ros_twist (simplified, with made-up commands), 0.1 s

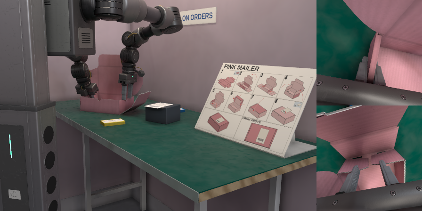R 481 -179 78, 2 9 -100, -98 17 0, 48. L 546 42 25, 47 -8 -88, -17 -99 0, 10. Base. Camera -1063 -716 338, 96 23 -18, 24 -97 0

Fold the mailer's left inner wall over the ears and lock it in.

right_twist: {linear: {x: 0.000, y: 0.000, z: 0.000}, angular: {x: 0.00, y: 0.00, z: 0.00}}
right_gripper: {position: 0.049}
left_twist: {linear: {x: 0.014, y: 0.002, z: -0.018}, angular: {x: 0.00, y: 0.00, z: 0.00}}
left_gripper: {position: 0.014}
cmd_vel: {linear: {x: 0.000, y: 0.000}, angular: {z: 0.00}}
